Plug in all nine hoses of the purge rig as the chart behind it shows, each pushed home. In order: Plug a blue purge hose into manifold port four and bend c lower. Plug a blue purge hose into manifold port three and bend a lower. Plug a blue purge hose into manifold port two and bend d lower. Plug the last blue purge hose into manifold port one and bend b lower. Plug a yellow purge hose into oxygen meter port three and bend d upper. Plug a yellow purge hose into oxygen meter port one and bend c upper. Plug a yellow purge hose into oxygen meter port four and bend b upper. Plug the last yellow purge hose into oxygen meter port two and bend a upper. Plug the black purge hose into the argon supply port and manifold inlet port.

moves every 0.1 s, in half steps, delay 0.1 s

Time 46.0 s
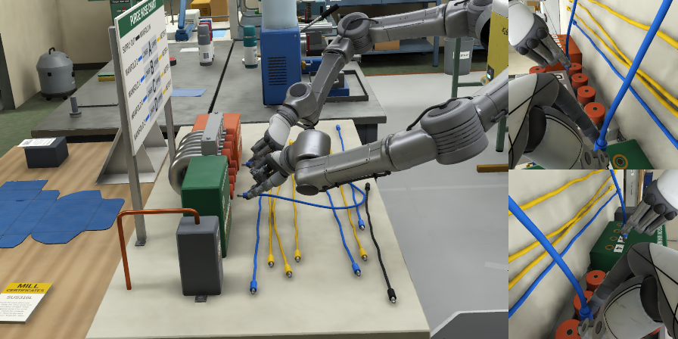C522 R488662664424565504498505400002t516537635i517562635m508549567r489546560e574590750 L487660609422562499498496400002t516463635i519439636m507451567r489453560e588600533

R503502503 L503502500t501485495
R500510506 L499512499t501485495
R497520508 L497522497t501485495
R494526508499498501500 L494528497500502500500t501485495
R494526505 L493530498t501485495
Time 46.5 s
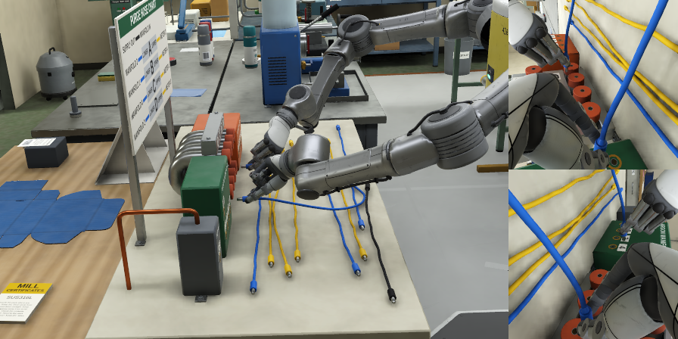C522 R487664665424565505498505400002t516537635i517562635m508549567r489546560e574593750 L487663608422562499498496400002t516463634i519439636m507451567r489453560e589603534

R493520501 L493522501t501485495
R493510501 L493510504500500500500t501485495
R497502500 Lt501485495
L501498501t501485495
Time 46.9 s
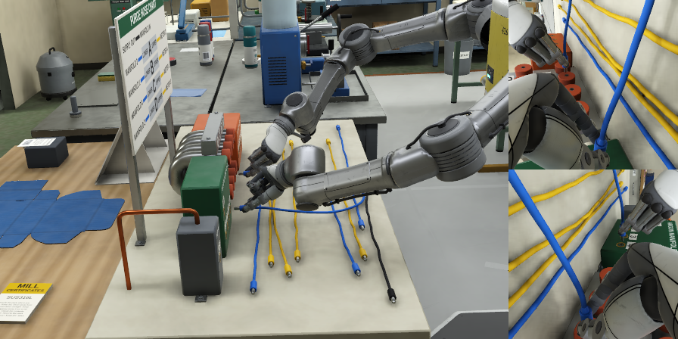C522 R485669665423564503499504400002t516537635i517562635m508549567r489546560e575599748 L484669608422563500497496400002t516463634i519439636m507451567r489453560e589610537

Lt501485495
Lt501485495
Lt501485495
Lt501485495
R500498500 L500498503
R497500497 L496498504
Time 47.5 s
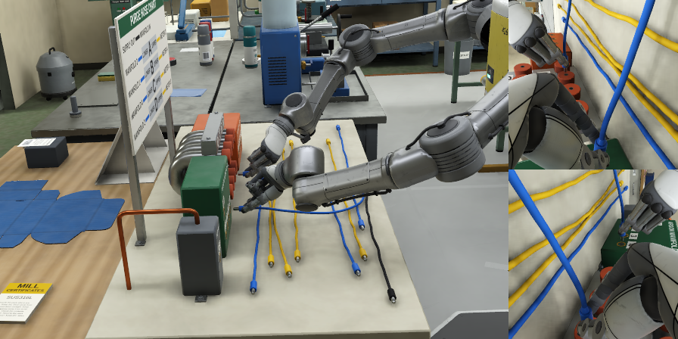C522 R485669665423564503499504400002t516537635i517562635m508549567r489546560e575599748 L484669608422563500497496400002t516463634i519439636m507451567r489453560e589610537

R494500497 L494498505
R496500498 L496498504
R497498500 L497498503
R497498500 L498498504
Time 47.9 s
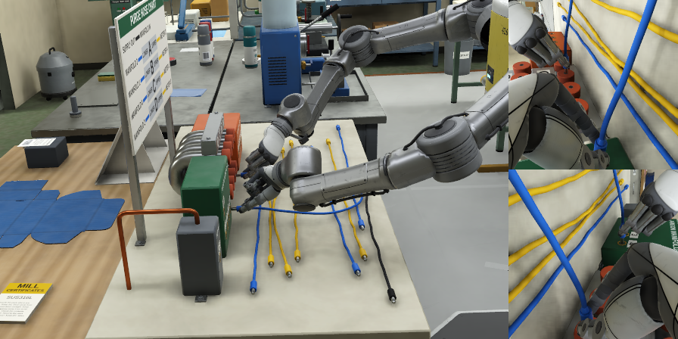C522 R483670664423564503499504400002t516537635i517562635m508549567r489546560e575600747 L482669608422563500497496400002t516463634i519439636m507451567r489453560e588611538

R497498500 L498498504
R499498501 L497498503
R497498503 L497498500
R496498501t504518495i503483494m499500501 L497498500
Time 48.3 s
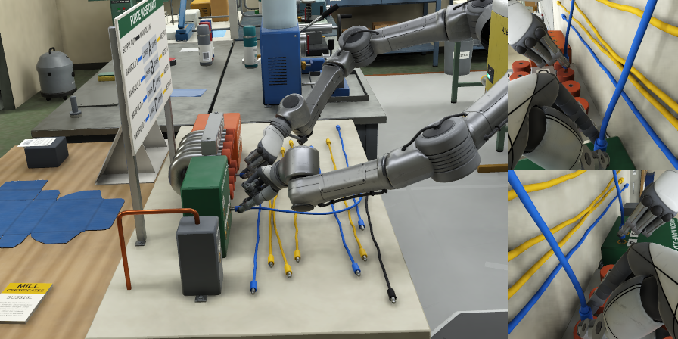C522 R482670664423564503499504400002t516537635i517562635m508549567r489546560e574600746 L481669609422563500497496400002t516463634i519439636m507451567r489453560e588611540

R496498501t504522493i504480492
Rt504525491i504477490 L499498501t503483494i502517493
Rt504527489i503474488 Lt503480493i502520491
Rt505530487i503471485 Lt504477492i503523490
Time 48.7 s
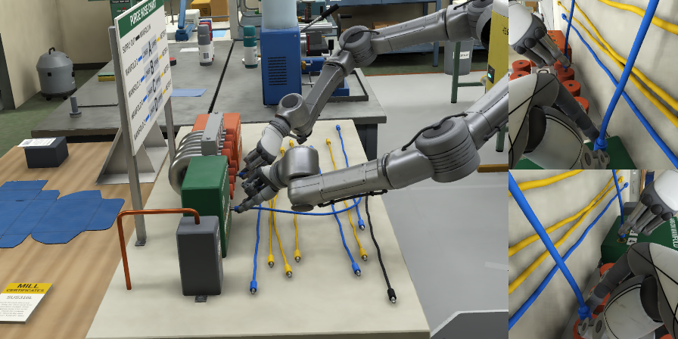C522 R482669664423564503499504400001t516538635i519562636m507549568r489546560e574600746 L481669609422563500497496400002t516463634i519439636m507451567r489453560e587612540

Rt505532486i505470484 Lt504473490i504526488
Rt506531487i506470485 Lt505470487i506528486
Rt505531486i506470485 Lt505469486i506529485
Rt505532486 L497498500t505469487
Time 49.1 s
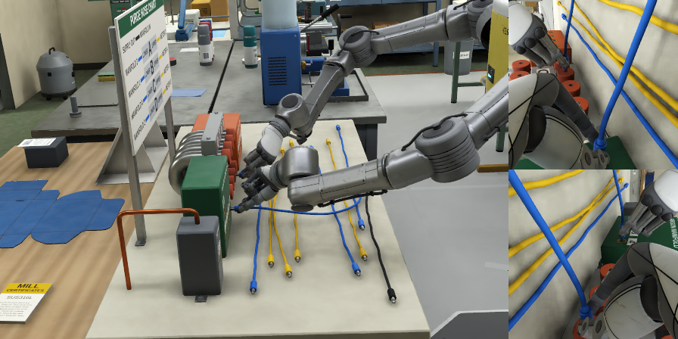C522 R482670664423564503499504400001t516538635i517562635m507549568r489546560e574600746 L481669609422563500497496400001t516463634i517439635m507451567r489453560e587612540

R494498503 L494498500t504469487i506530485
R491496503 L492498500t504470487
R489496503 L492498500t504469487
R487500504 L489498500t505469487
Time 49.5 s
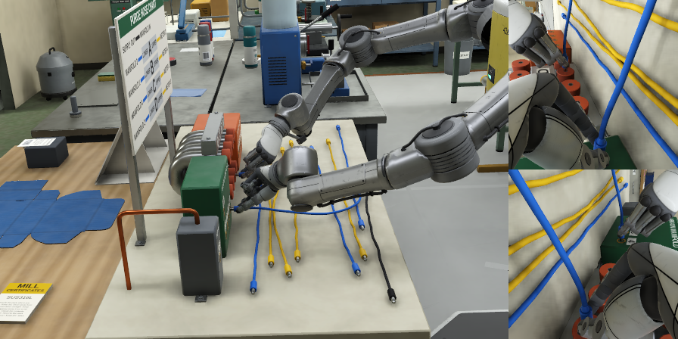C522 R482669664424564503499504400001t516538635i517562635m507549568r489546560e574600745 L481669609422563500497496400001t516463634i518439635m507451567r489453560e587612541

R486500502 L487500501t505469487
R487500501 Lt504469487
L493498501t504469487
Lt504469487
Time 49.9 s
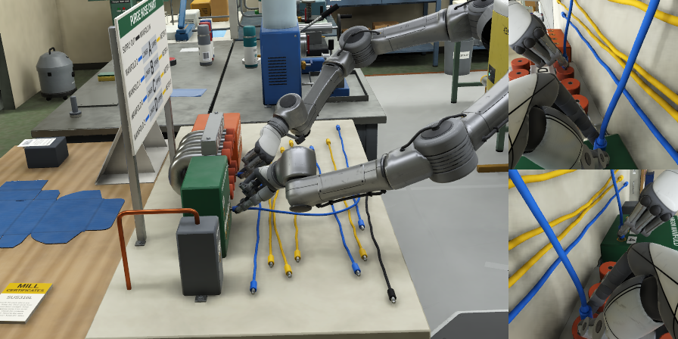C522 R481669664424564503499504400001t516538635i518562635m507549568r489546560e574600744 L480670609422563500497496400001t516463634i518439635m507451567r489453560e587613542

Lt504469487
Lt504469487
Lt504469487
Lt504469487
Rt503518494i503483493 L494498500t502482494i503517493
R496500501t500502500i500498500 L497498500t500498500i500502500
R500500503t500499500i500501500 L500498500t500501500i500499500
R501500501 L503498500
R504498502t500500499i500500499 L506498500t500500499i500500499
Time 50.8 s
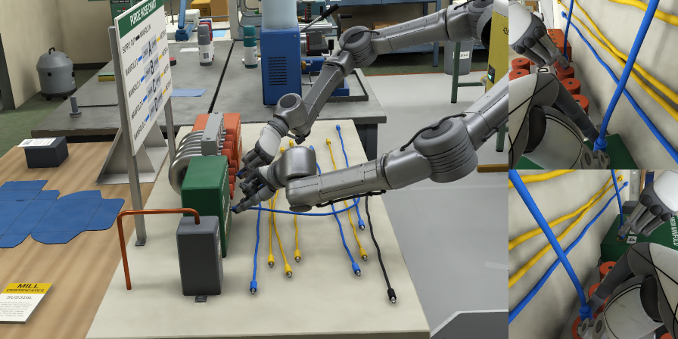C522 R481669664424564503499504400003t516537635i517563636m507549568r489546560e574600745 L480670609422563500497496400003t516464635i517438636m507451567r489453560e587612541

R508496500t500500499i500501500 Lt500500499i500499500
R514496500t499496500i499504500 L514496500t499504500i499496500
R526498498t499495500i499506500m500498504r500498505 L525496501t499505500i499494500m500501505r500502505
R531500498i499504500m500499504 L530498499500498500500t500503500i499495500
